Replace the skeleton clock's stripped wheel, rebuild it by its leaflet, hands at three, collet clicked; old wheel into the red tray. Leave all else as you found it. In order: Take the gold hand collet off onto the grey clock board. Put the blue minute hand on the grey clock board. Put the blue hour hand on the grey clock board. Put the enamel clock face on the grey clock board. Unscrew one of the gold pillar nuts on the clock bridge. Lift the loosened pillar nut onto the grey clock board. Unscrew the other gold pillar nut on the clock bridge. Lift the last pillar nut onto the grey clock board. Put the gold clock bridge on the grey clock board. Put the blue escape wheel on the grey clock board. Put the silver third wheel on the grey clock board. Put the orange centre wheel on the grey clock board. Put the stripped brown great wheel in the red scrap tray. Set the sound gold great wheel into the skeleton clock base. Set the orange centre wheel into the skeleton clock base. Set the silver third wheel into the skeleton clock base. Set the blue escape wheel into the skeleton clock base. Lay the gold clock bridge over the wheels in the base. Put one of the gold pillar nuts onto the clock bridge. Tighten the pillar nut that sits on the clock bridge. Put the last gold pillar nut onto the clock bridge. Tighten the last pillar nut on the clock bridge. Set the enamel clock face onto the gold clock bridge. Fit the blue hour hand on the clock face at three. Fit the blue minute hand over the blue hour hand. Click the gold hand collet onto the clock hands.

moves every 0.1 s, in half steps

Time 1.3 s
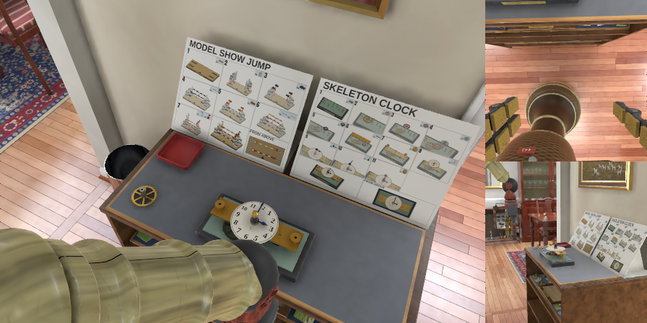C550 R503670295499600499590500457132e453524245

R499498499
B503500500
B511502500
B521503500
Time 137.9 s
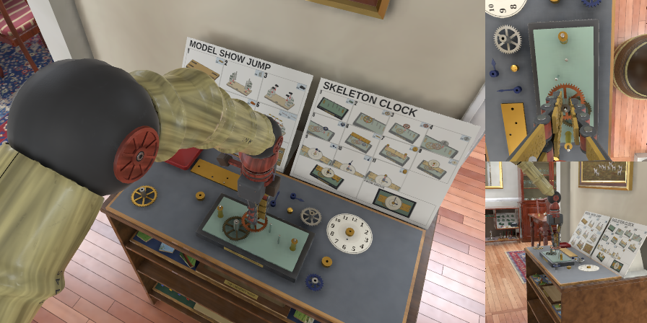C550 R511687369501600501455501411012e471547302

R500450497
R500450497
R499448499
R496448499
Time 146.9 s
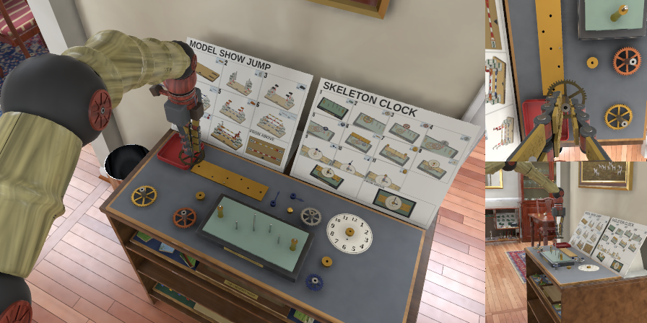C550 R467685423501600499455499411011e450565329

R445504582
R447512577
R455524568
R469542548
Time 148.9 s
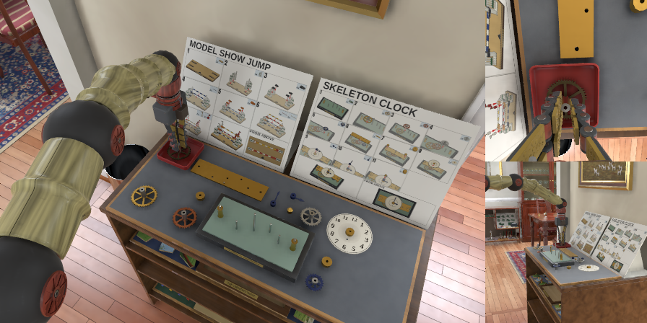C550 R455705442500600500455500411014e444595344

hold
R501496496
hold
hold
hold
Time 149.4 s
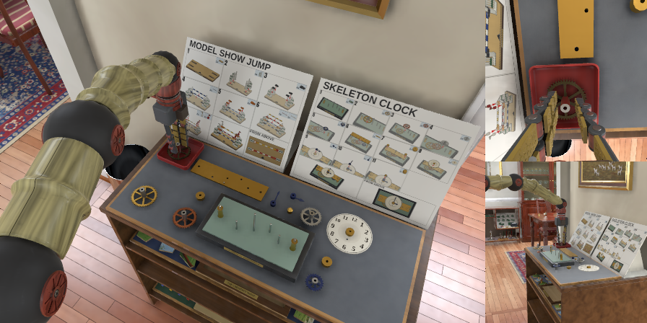C550 R455705442500600500455500411028e444595344

hold
hold
hold
R500494494
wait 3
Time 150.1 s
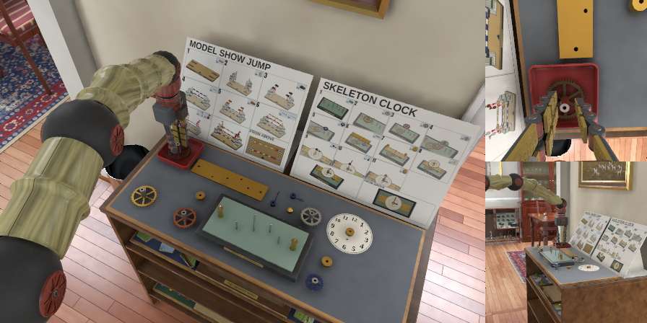C550 R455705442500600500455500411028e444594344

R501486496
R500470494
R498450490
R492438482
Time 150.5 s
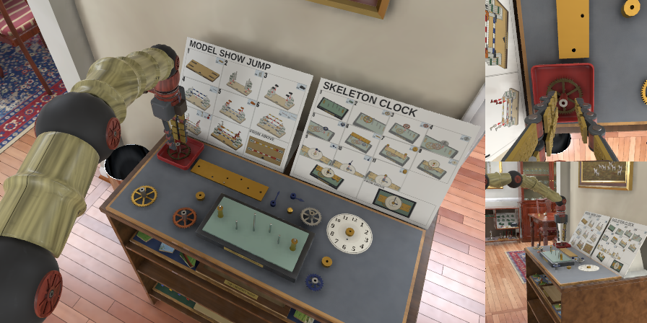C550 R454698441500600500455500411028e444590343

R482446461
R471464437
R464480419500500500500
R459486409
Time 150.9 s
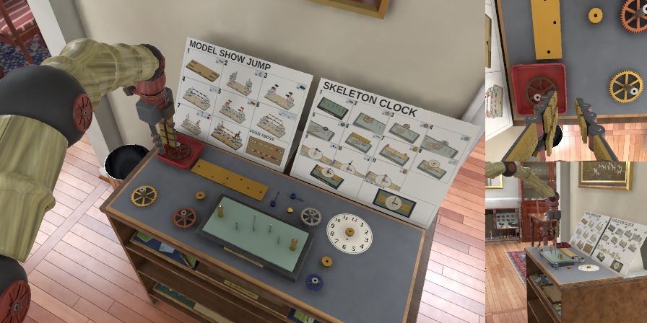C550 R447692427500600501455501411028e441573335

R455492402
R455492402
R458492408
R461496416
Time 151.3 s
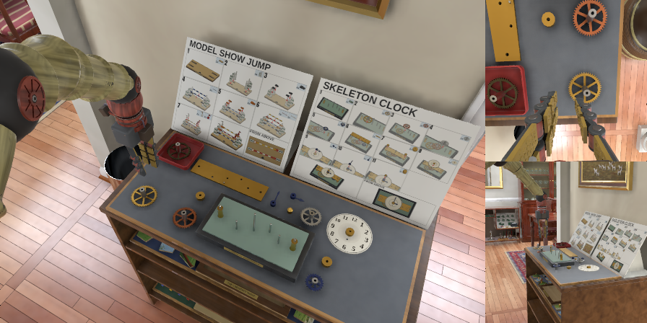C550 R438691407500600501455501411028e436558323

R471514437
R482530461
R492532482
R498524493
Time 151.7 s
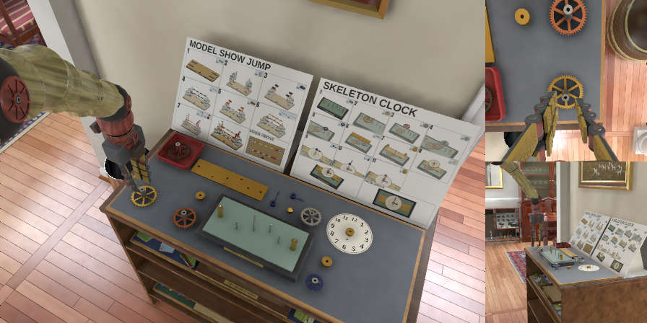C550 R434697400500600500455500411028e434556321

hold
R501498496
hold
hold
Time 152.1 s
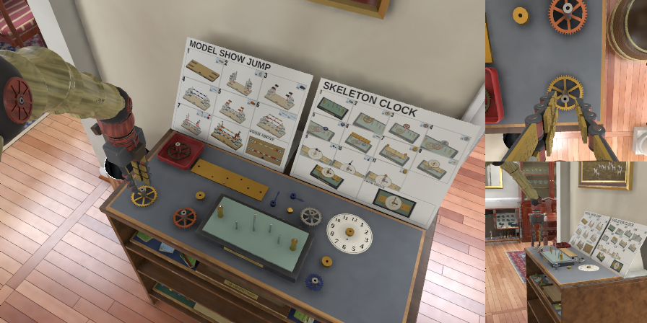C550 R434698400500600500455500411028e434557321

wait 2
R501498499
hold
R501496499
hold
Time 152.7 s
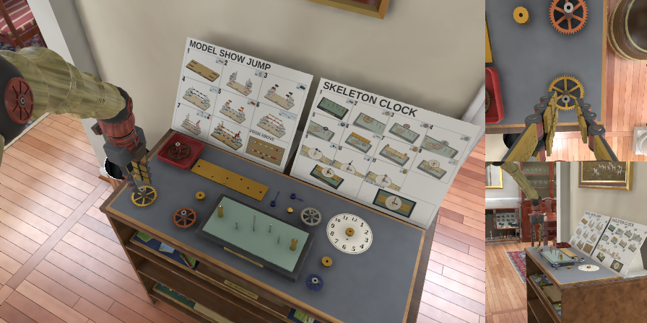C550 R434698400500600500455500411028e434557322

hold
hold
R501504496
R504514496
R504526496
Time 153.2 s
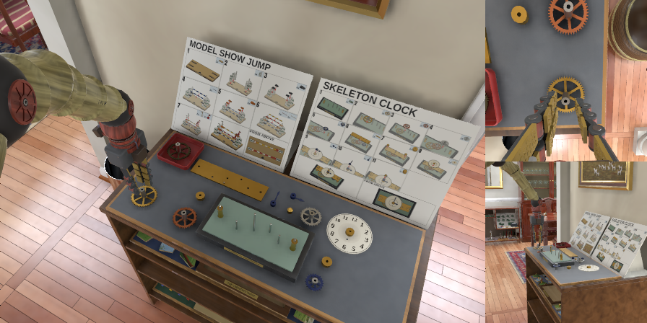C550 R435701400500600500455500411028e434558322

R503530497
R501524496
R500514497
hold
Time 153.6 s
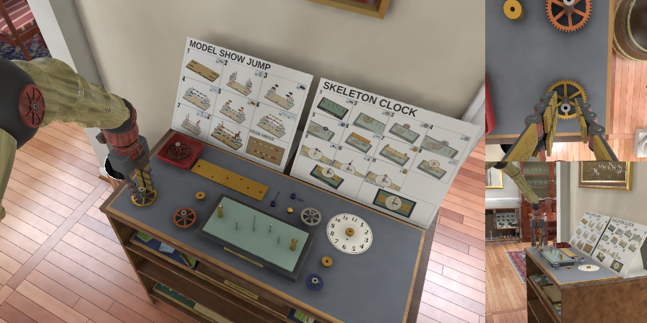C550 R435706400500600500455500411028e434562324

hold
R501496499500500500480
hold
hold
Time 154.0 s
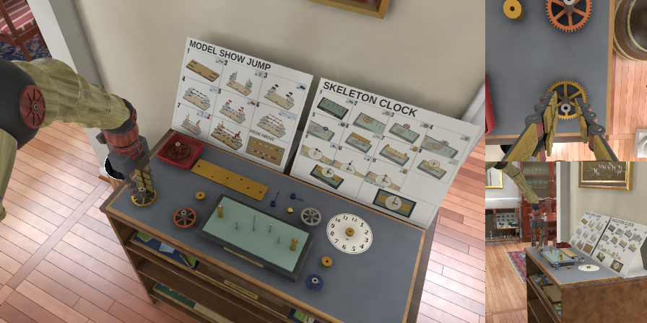C550 R435706400500600500455500411028e434562325

hold
hold
hold
R501496496
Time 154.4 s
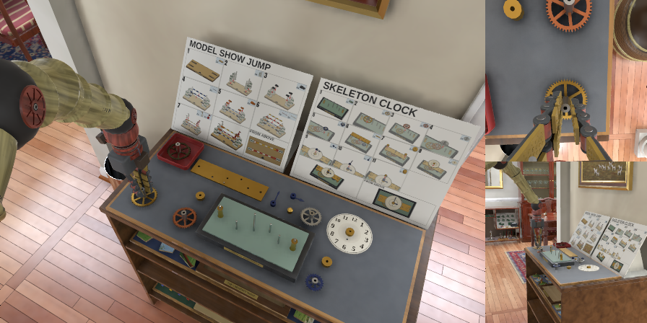C550 R435706400500600500455500411012e434562325

hold
hold
hold
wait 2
R500484497
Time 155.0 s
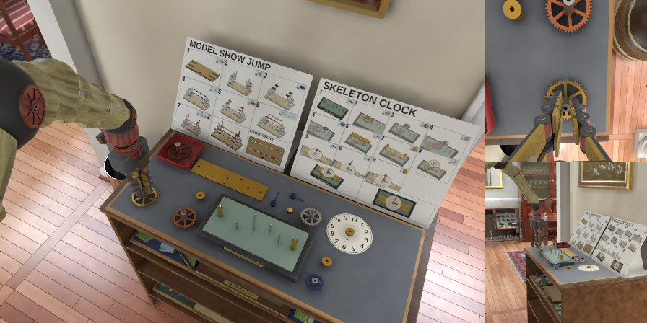C550 R435706400500600500455500411012e434562325

R500472497
R503456497
R505444494
R521430489
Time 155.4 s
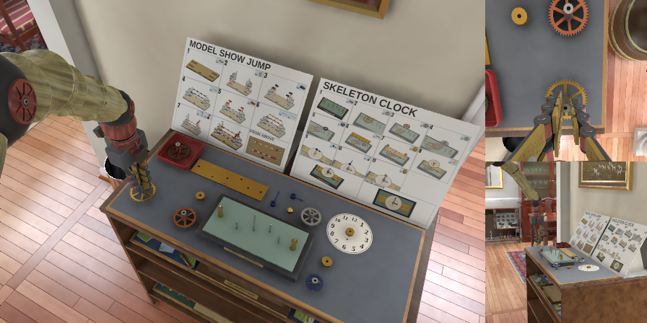C550 R435698400500600500455500411012e434557321

R539426479
R563438471
R582458462
R593474456
